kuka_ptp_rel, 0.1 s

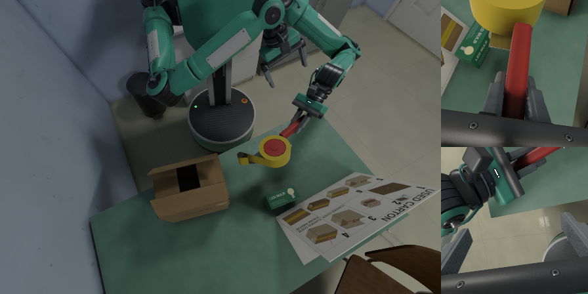R joints 87 -1 -60 101 -106 96 82, 478 182 1150, 24 43 -87, 28 -89 -36, 110. L joints 41 53 -32 119 -110 68 -19, 602 220 989, 52 -52 -67, -83 -48 -27, 22. Torso joints 596. Base. Camera 944 -89 1658, -41 3 -91, 13 99 -3

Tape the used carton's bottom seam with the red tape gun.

R: GRIP(110.0)
L: PTP_REL {A1 2.85, A2 -0.14, A3 -0.06, A4 -0.10, A5 0.68, A6 1.66, A7 -2.38}
L: GRIP(0.0)
